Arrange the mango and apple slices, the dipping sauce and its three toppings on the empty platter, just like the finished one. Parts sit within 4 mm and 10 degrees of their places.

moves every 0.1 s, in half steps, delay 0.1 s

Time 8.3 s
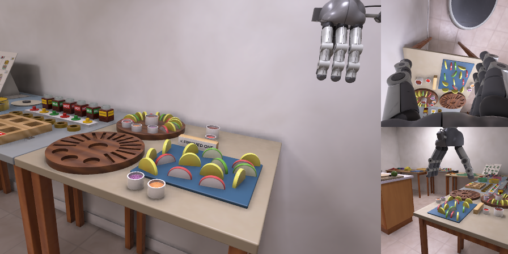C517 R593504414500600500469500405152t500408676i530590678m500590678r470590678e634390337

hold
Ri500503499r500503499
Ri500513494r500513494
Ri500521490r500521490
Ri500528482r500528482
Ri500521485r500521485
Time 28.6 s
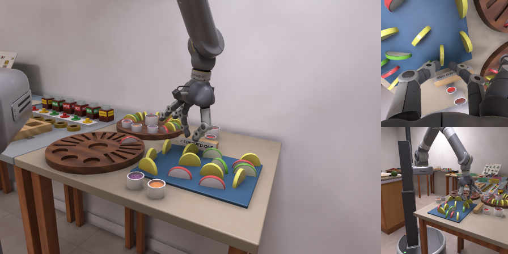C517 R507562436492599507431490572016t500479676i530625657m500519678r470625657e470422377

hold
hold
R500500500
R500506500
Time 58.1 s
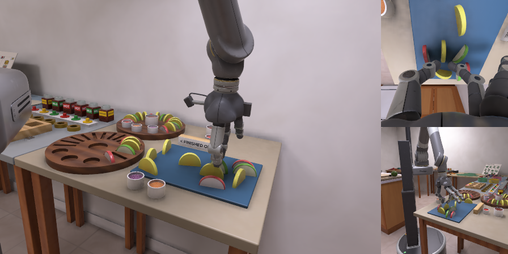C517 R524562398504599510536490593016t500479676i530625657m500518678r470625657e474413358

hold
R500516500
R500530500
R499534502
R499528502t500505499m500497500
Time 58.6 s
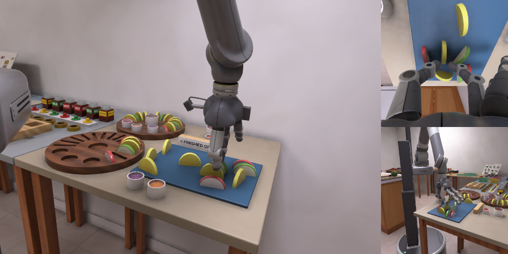C517 R524567398504599510536490593016t500479676i530625657m500518678r470625657e477416360

R498516499t500506499m500496500
hold
R500500500t500505500m500496500
Rt500505500m500496500
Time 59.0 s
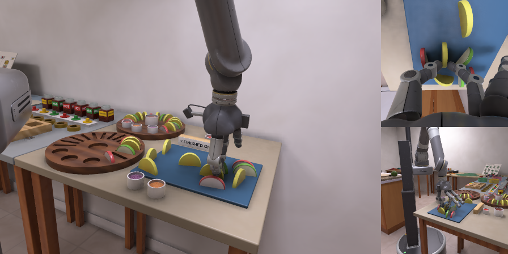C517 R524569398504599510536490593008t500484676i530625657m500515678r470625657e478417360

Rt500501500i500498502m500497499r500498502
R500496500t500501499i500494505m500497498r500494505
R500480500t500500499i500493506r500493506
R500462500t500503499m500495499
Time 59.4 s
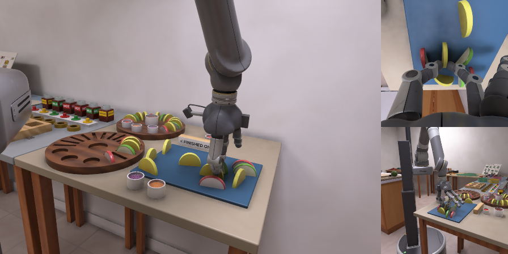C517 R524569398504599510536490593007t500484676i530622660m500514678r470622660e477416360

R498446499i500494504r500494504
R494440500
R474448506500502500500i500496503m500496499r500496503
R447462513500504500500
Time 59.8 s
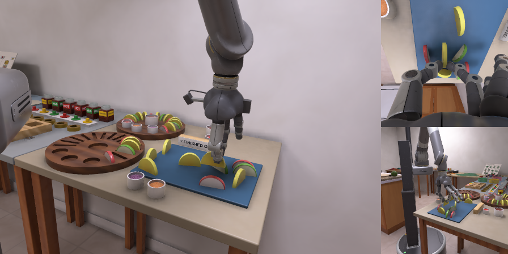C517 R523557398504599510536489593006t500485676i530614665m500513678r470614665e469409357

R415478522499508502500
R393490527499512502500
R383498529500512500500
R382500528500514500500
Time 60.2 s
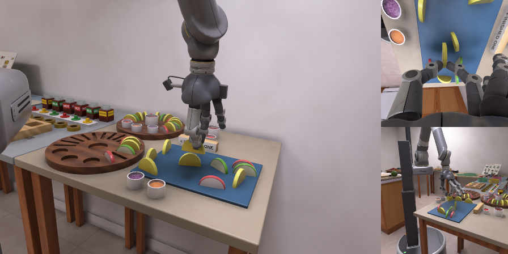C517 R503553403505599510542489590005t500485676i530614666m500513678r470614666e456402360

R380500529499514502500
R382500531499514502500
R383500529499514502500
R383502529500512500500
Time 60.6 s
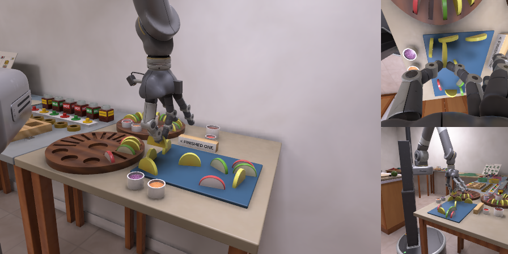C517 R477553410506599509552490585005t500485676i530614666m500513678r470614666e440399365

R393508527500510500500
R410516523499508502500
R441530513500504503500
R474542506502502501500
